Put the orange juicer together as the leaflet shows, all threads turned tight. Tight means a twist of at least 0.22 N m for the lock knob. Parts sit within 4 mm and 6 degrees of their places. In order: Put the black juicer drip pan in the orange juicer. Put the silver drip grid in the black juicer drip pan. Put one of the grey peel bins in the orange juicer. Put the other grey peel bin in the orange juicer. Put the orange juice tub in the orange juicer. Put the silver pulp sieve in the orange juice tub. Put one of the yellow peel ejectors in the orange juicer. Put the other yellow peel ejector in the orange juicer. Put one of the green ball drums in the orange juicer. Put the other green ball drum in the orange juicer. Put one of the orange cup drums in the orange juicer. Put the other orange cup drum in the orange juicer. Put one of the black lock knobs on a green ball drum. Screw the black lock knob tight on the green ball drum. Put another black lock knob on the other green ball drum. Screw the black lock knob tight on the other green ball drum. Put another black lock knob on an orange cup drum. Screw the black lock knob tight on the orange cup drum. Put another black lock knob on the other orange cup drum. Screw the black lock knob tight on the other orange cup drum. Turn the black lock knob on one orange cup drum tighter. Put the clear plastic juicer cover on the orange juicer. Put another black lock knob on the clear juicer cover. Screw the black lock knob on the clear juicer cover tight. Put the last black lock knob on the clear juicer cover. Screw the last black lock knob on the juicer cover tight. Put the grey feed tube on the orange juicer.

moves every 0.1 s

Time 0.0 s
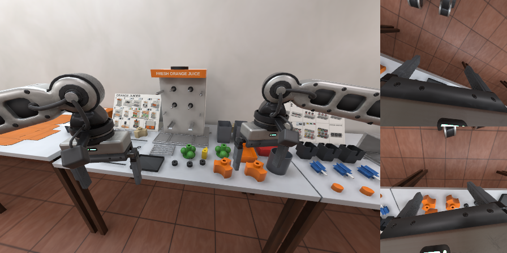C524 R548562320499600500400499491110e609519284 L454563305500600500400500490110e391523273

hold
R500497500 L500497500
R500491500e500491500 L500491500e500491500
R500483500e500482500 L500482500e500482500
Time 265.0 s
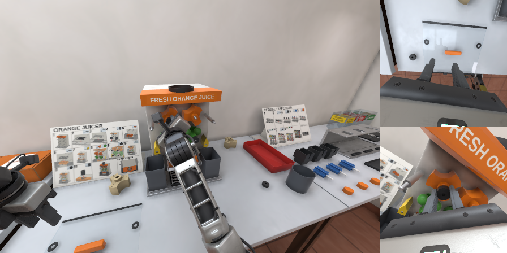C524 R480547370474501597569430519028e527593272 L409588296499599515600500510042e371534227

hold
hold
R498497502500500500513
hold
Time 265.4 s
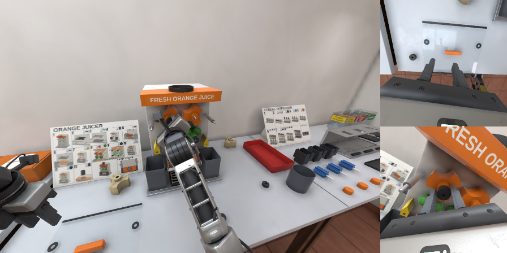C524 R480547370474501597570432520042e527593272 L409588296499599515600500510042e371534227

hold
hold
R501499499503500488500
R500499499509500467500e524498518
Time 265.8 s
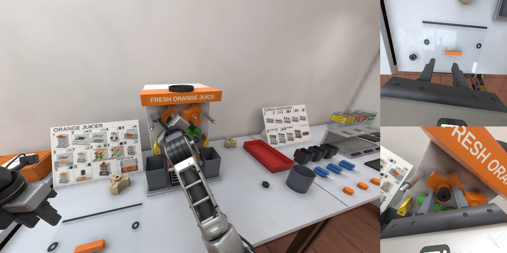C524 R480547370474501597560422517041e527592273 L409588296499599515600500510042e371534227

R500500500513500452500
R501501501514500447500e537490529
R500501500514500447500
R500500500514500447500e533483527
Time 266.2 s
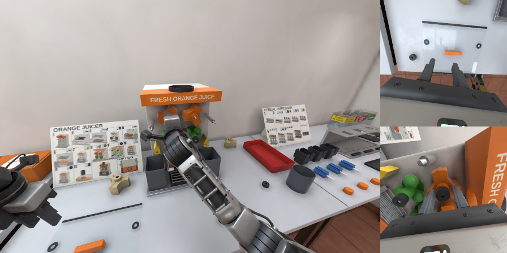C524 R480547370475501597497400500041e542589285 L409588296499599515600500510042e371534227

R500500500514500447500
R501501501514500447500e529476524
R500501500513499447500
R501500500513499447500e524470521
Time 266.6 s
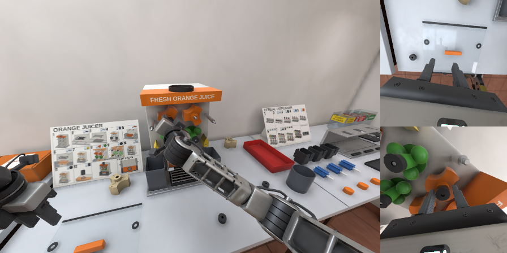C524 R480547370475501597427434481041e554579295 L409588296499599515600500510042e371534227

R500500500514500447500
R500500500514500447500e517468517
R500501500513500447500
R500500500514500447500e513466513
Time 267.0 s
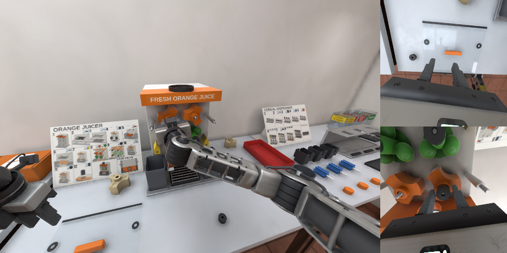C524 R480547370475501597405520475041e562565302 L409588296499599515600500510042e371534227

R500500500514500446500
R501499501513500446500
R500500501513500447500e506465508
R500500500514499447500
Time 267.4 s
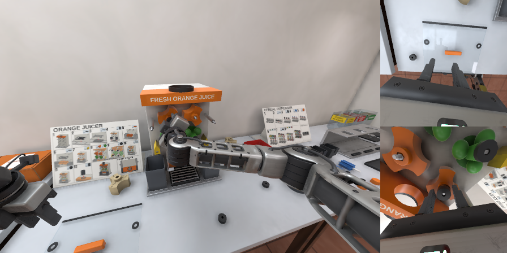C524 R480547370475500597450586487041e565551307 L409588296499599515600500510042e371534227

R500500500514500447500e501463505
R500500500513500447500
R500500500513500447500
R500500500514500447500e494463500
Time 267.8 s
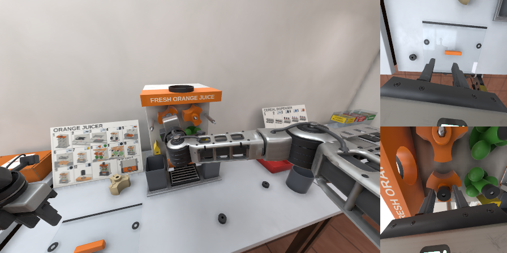C524 R480547370475501597527596506041e565536308 L409588296499599515600500510042e371534227

R500500500514500447500
R500500500514500446500
R500500500513500446500e486465495
R500500500513500447500
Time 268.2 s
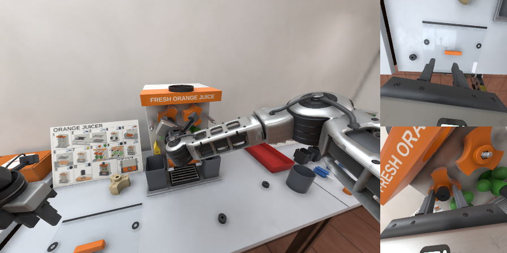C524 R480547370474501597587544523041e560520307 L409588296499599515600500510042e371534227

R500499500513500447500e482464490
R500500500514500447500
R501499501514500447500e488481493
R501500501513500447500e496494498
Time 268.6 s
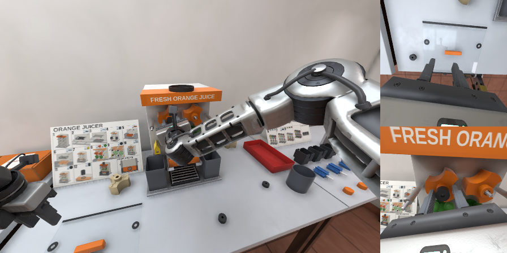C524 R480546370474500597590465524041e554508303 L409588296499599515600500510042e371535227

R501501500513500447500e500500500
R499500499514500446500e499500500
R499500500514500446500e498498499
R500500500514500447500e498497499
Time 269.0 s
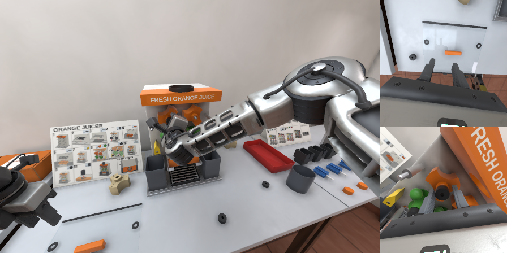C524 R480547370475501597537408510041e553507303 L409588296499599515600500510042e371534227

R500500500511500459500
R500500500505500479500
hold
hold
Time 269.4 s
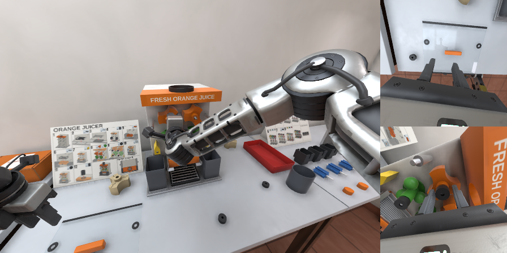C524 R480547370475501597509400503041e551505302 L409588296499599515600500510042e371534227

hold
R500500500500500500460
R500500500500500500460
R500499500500500500469
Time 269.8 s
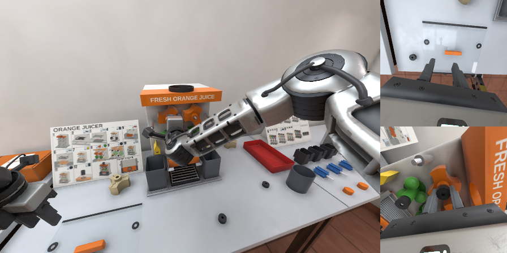C524 R480547370474501597509400504029e551505302 L409588296499599515600500510042e371534227

hold
R500499500497500513500
R500499500492500534500
R499499500488500548500
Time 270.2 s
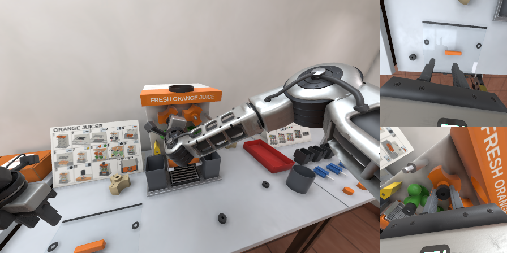C524 R480547370474501597540409512029e554509303 L409588296499599515600500510042e371534227

R499499500487500553500
R499498500487500554500
R499498499487501553500
R500497499487501553500
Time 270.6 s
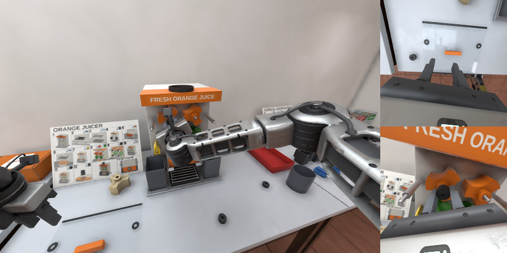C524 R480547370474501596591468525029e562524307 L409588296499599515600500510042e371534227

R500497499487501554500
R500497499486501554500
R500497500486501554500e504534499
R501497500486501553500
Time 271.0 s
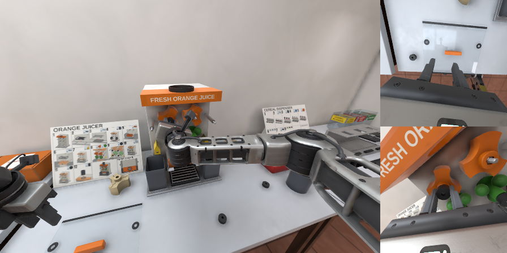C524 R480548370473501596584549523029e566540308 L409588296499599515600500510042e371535227

R501497500486502553500
R501497500486502553500e497533495
R501497500486501554500
R502498500485501554500
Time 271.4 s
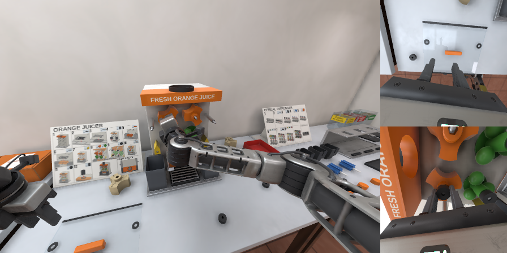C524 R480547370474500596523597506029e565555306 L409588296499599515600500510042e371534227

R502498500485501554500e491532490
R502498500485501553500
R501499499485501553500
R501499499485501554500e484531485
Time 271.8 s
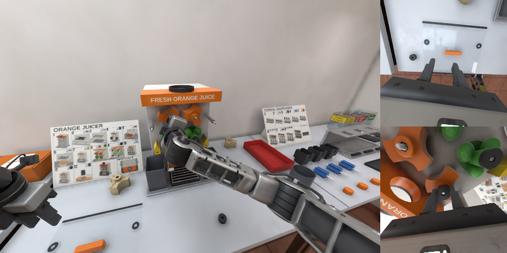C524 R480547370474500597448584486029e560570300 L409588296499599515600500510042e371534227

R501499499485500554500
R501500499485500554500
R500500499485500554500e476528480
R500500499486500554500
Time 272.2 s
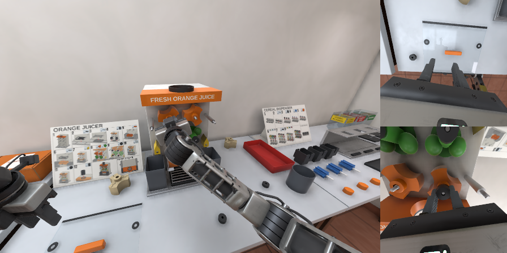C524 R480546371474501597405517474029e552582293 L409588296499599515600500510042e371534227

R499500499486500554500
R499500499485500554500e468519475
R498499499486500554500
R498499499486500554500e472509479
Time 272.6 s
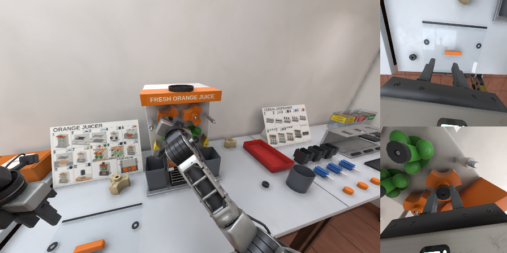C524 R480547371474501597423440480029e539590282 L409587296499599515600500510042e371534227

R497499499486500554500e483503488
R497499499485500554500e494500497
R497498499486500554500e496499499
R497498499486500554500e497499501
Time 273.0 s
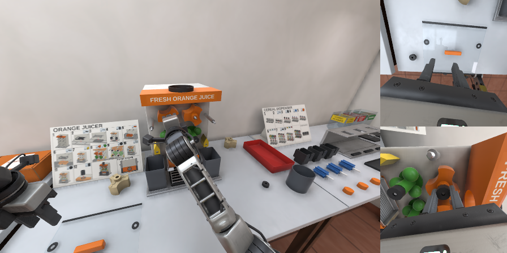C524 R481547371474501597480402496029e535592279 L409588296499599515600500510042e371534227

R496497499486500554500e495499499
R496496498486500554500e483500491
R496496499485500555500e477501486
R496495499489500543500e479499488
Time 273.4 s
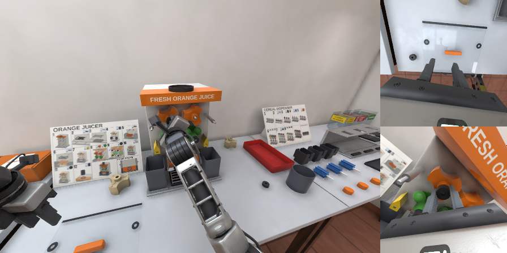C524 R481548371474501597562424517029e531593275 L409588296499599515600500510042e371534227

R497495499494500522500
hold
hold
hold
R497495499500500500513
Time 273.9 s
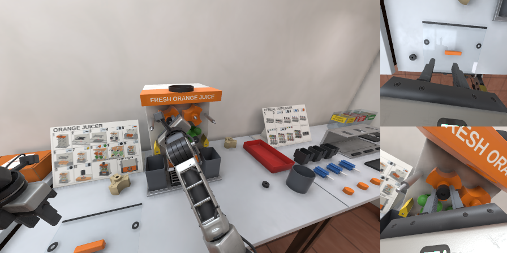C524 R481548371474501597570432520029e528593273 L409588296499599515600500510042e371534227

hold
R497497499500500499500
hold
R499500500503500488500
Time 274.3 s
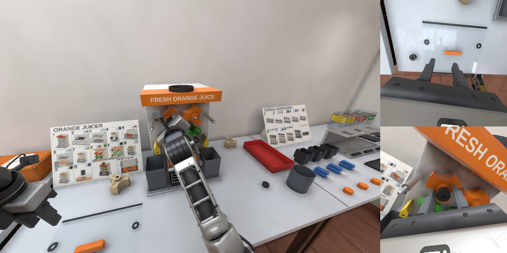C524 R480547370474501597570432519042e528592273 L409588296499599515600500510042e371534227

R499500500509500468500e523497518
R500500500512500454500
R501501500513500449500e535490527
R500500500513500448500
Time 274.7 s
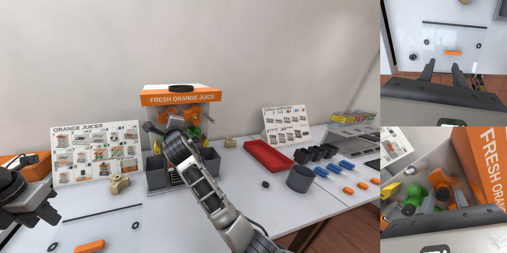C524 R480547370475501597519402506042e539590282 L409588296499599515600500510042e371534227

R500501500513500449500e532482526
R500501500513499449500
R500501500513499449500
R500500500513499449500e524474522
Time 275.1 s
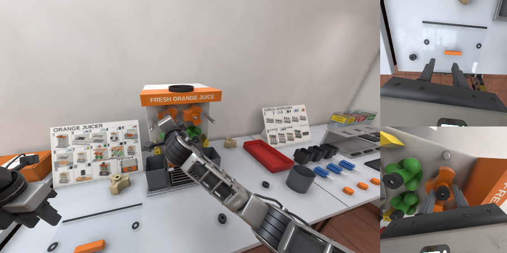C524 R480547370474501597446417486042e551582293 L409588296499599515600500510042e371534227

R500500500514500448500
R501500501514500448500e520470518
R500500500513500449500
R500500500513500449500e514468515
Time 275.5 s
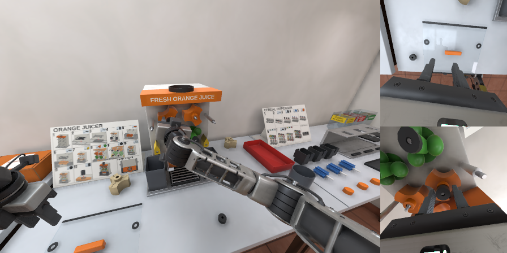C524 R480547370475500597405482475042e560569301 L409588296499599515600500510042e371534227

R500501500513500449500
R500500501513500449500e510465512
R500500500513500449500
R500500500513500449500
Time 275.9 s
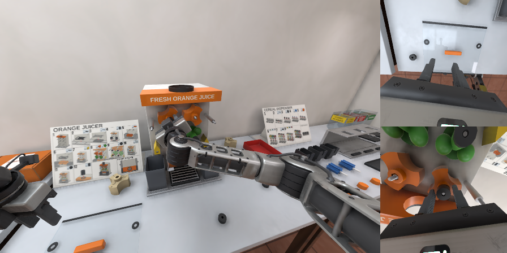C524 R480547370475500597421557479042e564555306 L409588296499599515600500510042e371534227

R500500500513500449500e505467506
R500500500513500448500
R500500500513500448500e499465504
R500500500513500449500
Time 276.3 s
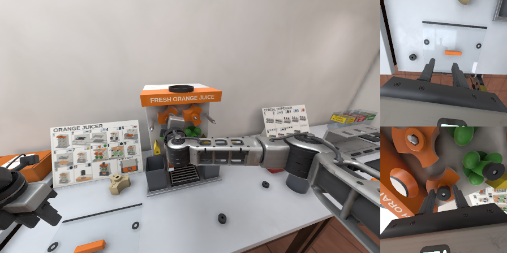C524 R480547370475500597485599495042e565541308 L409588296499599515600500510042e371534227

R500499501513500449500e495464501
R500500500513500449500 Le501500501
R500500500513500449500e492463497
R500501500513500448500
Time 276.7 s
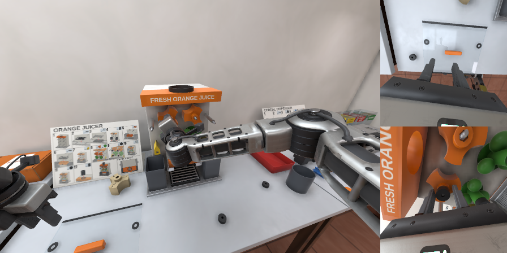C524 R480547370475500597549586513042e562526308 L409588296499599515600500510042e371535227

R500498500513500449500
R501500500513500449500e485466492
R500500500513500449500
R500499500513500448500
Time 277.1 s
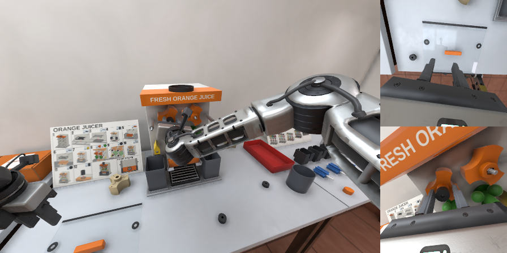C524 R480547370474500597596515525042e556511304 L409588296499599515600500510042e371534227

R500500500513500448500e491487495
R500500500513500449500e499498499
R501501501513500449500e500500500
R500500500510500460500e501502501
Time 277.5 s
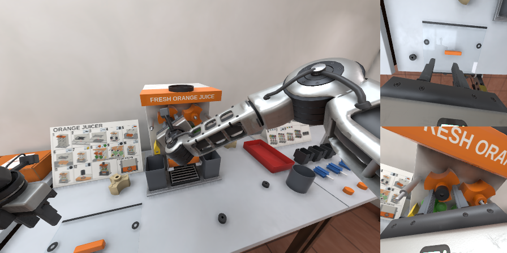C524 R480547370474501597577440521042e553507303 L409588296499599515600500510042e371534227

R499500500505500480500
R500500500
hold
hold
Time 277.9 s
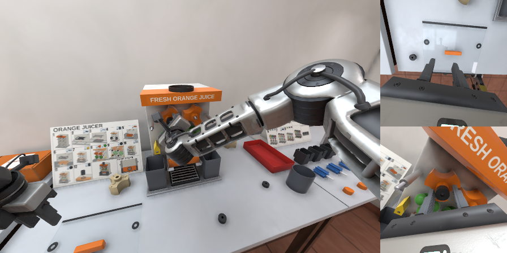C524 R480547370474501597565426518042e553508303 L409588296499599515600500510042e371534227

R500500500500500501460
R500500500500500500460
R501500501500500500466
hold
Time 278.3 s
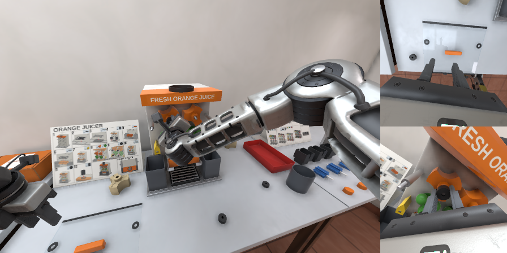C524 R480547370474501597565426518029e554508303 L409588296499599515600500510042e371534227

R501499502497501512500
R501499501492501533500
R501499501488500548500
R501499501487501552500
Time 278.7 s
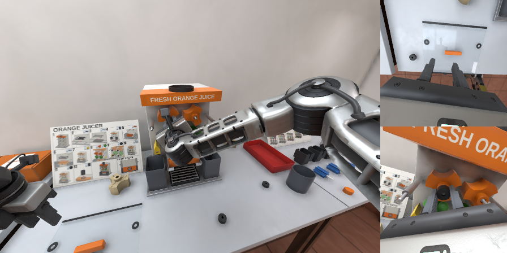C524 R479547370474501596588460525029e558515306 L409588296499599515600500510042e371534227

R501499501487501553500e513534507
R501499501486501553500
R501499501486501553500
R501499501487501553500e506535502
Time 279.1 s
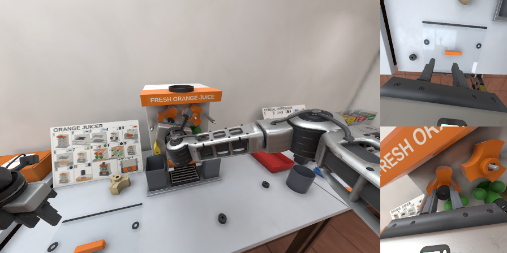C524 R480547370473501596589539524029e564531308 L409588296499599515600500510042e371534227

R501499501487501552500
R501499501486501552500
R501499501486501552500
R500499501486501552500e498533496
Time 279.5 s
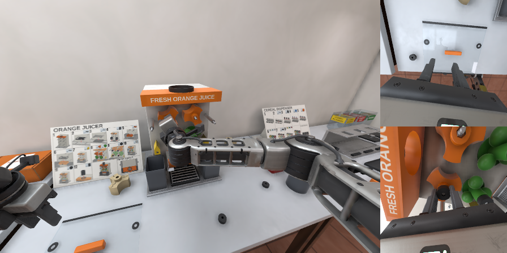C524 R480547370473501596544589512029e566546307 L409588296499599515600500510042e371535227

R500499501486501553500
R500499501485501553500
R500499501485501552500e491533491
R500499500485501552500
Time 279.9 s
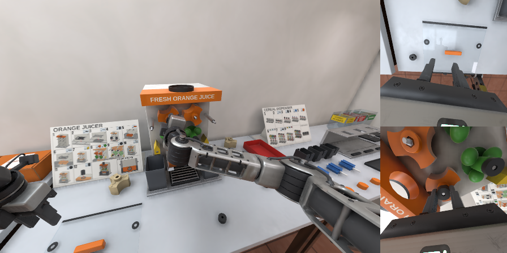C524 R480547370474500596459591489029e564560304 L409587296499599515600500510042e371534227

R500499500485501552500e488530489
R499499500486500552500
R499499500486500552500
R499499500486500553500e481528483
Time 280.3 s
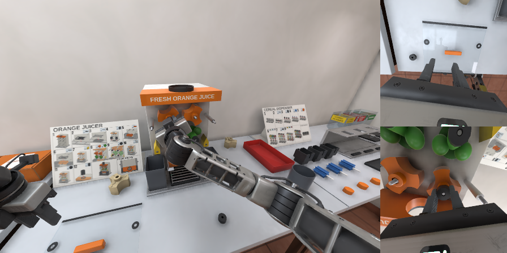C524 R480547371474501597412542476029e558574298 L409587296499599515600500510042e371534227

R499499500486500553500
R498498500486500553500
R498498500486500553500e472523479
R498498500486500552500
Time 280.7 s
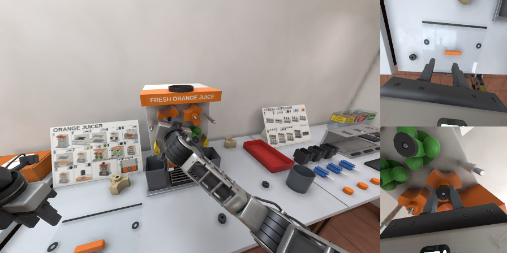C524 R480547371474501597410463476029e548585289 L409588296499599515600500510042e371535227

R498498500486500552500e468516477
R498497500486500553500
R498497500489501541500
R498497500495501521500
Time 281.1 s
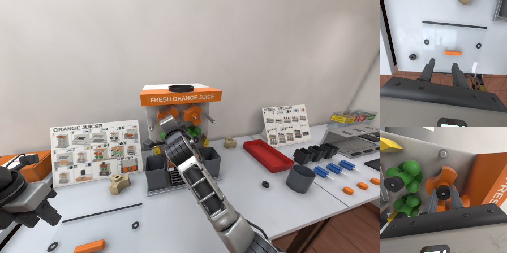C524 R480547371474501597465407491028e535592279 L409588296499599515600500510042e371534227

hold
hold
R498497500498500508500e503496506
R498497500496500514500e502497505
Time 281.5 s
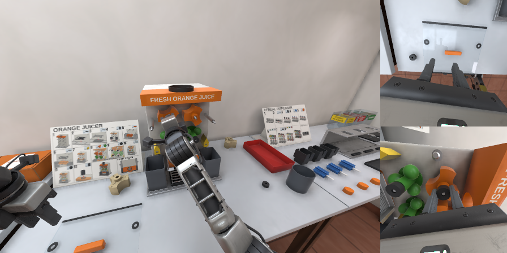C524 R480547371474501597472404493028e535592279 L409588296499599515600500510042e371534227

R497497500497500511500
hold
hold
hold
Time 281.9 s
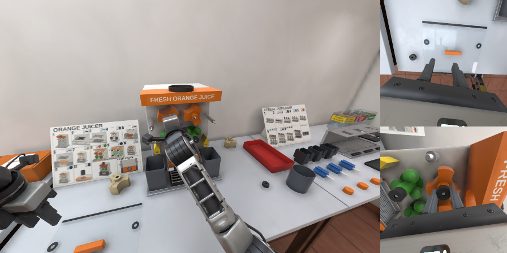C524 R480547371474501597484401496028e535592279 L409588296499599515600500510042e371534227

R498497500496500515500e500497503
R498497500492500528500e501497504
R498497500494500521500e500497504
R497497500498500509500
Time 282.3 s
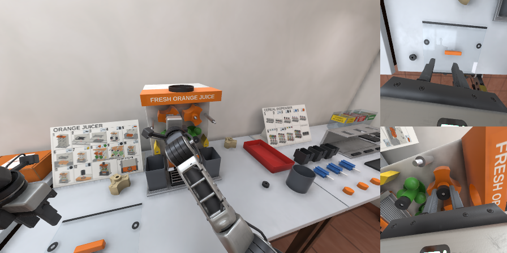C524 R480547371474501597509400503028e536592279 L409588296499599515600500510042e371534227

hold
hold
R498497500500500501515
hold
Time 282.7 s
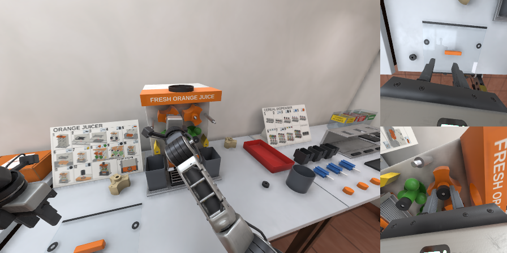C524 R480547371474500597511401503043e536592279 L409588296499599515600500510042e371534227

hold
hold
R499500497
R503500486
